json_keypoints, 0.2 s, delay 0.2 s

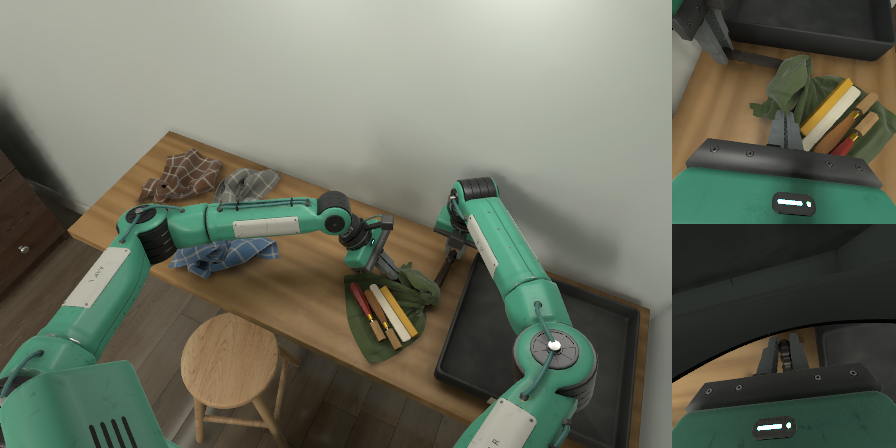R 784 -178 30, 5 -1 -100, -4 -100 0, 18. L 661 -74 38, 8 -67 -74, -100 -2 -8, 2. Base. Camera 133 -191 927, 53 26 -80, 44 -90 0
{"right": {"points": [777.7, -177.8, 149.9, 784.4, -159.7, 30.0, 782.9, -197.3, 30.1]}, "left": {"points": [652.3, 7.0, 126.6, 650.3, -73.8, 37.2, 672.4, -73.3, 39.0]}, "base": [0.0, 0.0, 0.000]}

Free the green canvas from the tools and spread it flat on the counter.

{"right": {"points": [784.0, -176.6, 138.4, 784.6, -164.1, 18.2, 783.5, -192.0, 18.6]}, "left": {"points": [652.3, 7.5, 126.9, 651.4, -73.4, 37.7, 671.3, -72.9, 39.3]}}
